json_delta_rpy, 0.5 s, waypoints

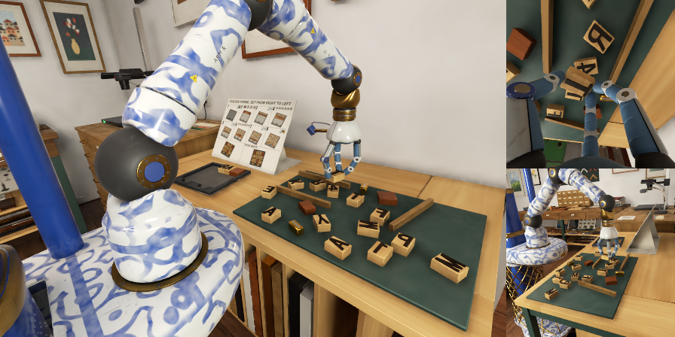R 587 -51 91, 1 0 -100, 97 -23 1, 34, tips 0 -51 147, 11 6 148, -10 6 147. Base. Camera -40 -371 372, 62 70 -36, 73 -68 -7

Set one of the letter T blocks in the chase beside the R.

{"arm": {"position": {"x": -25.5, "y": 141.1, "z": 0.5}, "rotation": {"roll": 0.1, "pitch": 0.4, "yaw": 6.4}, "grip": 0.14, "thumb": {"thumb_x": 0.0, "thumb_y": 5.8, "thumb_z": 0.3}, "index": {"index_x": -2.3, "index_y": -3.7, "index_z": -1.6}, "middle": {"middle_x": 2.1, "middle_y": -3.5, "middle_z": -1.4}}, "base": {"forward": 0.4, "left": -0.5, "turn_left": 0.0}}
